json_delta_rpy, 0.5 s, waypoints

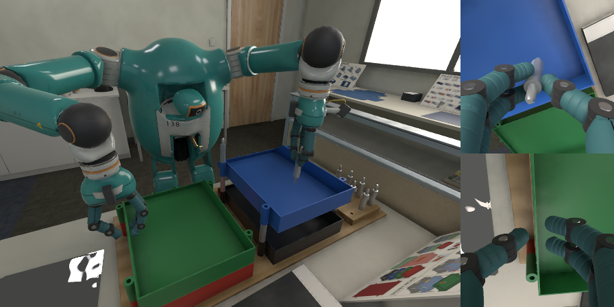R 546 -206 150, 0 6 -100, -13 99 6, 15, tips 0 -17 145, 12 15 146, -12 16 147. L 568 197 267, -5 2 -100, 92 -39 -5, 5, tips 0 11 146, 12 -11 147, -12 -11 146. Base. Camera 947 -125 516, -83 32 -46, 35 94 2

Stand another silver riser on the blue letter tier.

{"right": {"position": {"x": -0.2, "y": -0.1, "z": 0.2}, "grip": 0.13, "thumb": {"thumb_x": 0.0, "thumb_y": -0.1, "thumb_z": 0.0}, "index": {"index_x": 0.0, "index_y": 0.1, "index_z": 0.0}, "middle": {"middle_x": 0.0, "middle_y": 0.1, "middle_z": 0.0}}, "left": {"position": {"x": 28.2, "y": -85.8, "z": 2.2}, "rotation": {"roll": -0.2, "pitch": -0.7, "yaw": 0.0}, "grip": 0.00, "thumb": {"thumb_x": 0.0, "thumb_y": -8.3, "thumb_z": -3.2}, "index": {"index_x": 0.0, "index_y": 8.0, "index_z": -3.0}, "middle": {"middle_x": 0.0, "middle_y": 4.3, "middle_z": -1.8}}, "base": {"forward": 0.2, "left": 0.0, "turn_left": 0.0}}
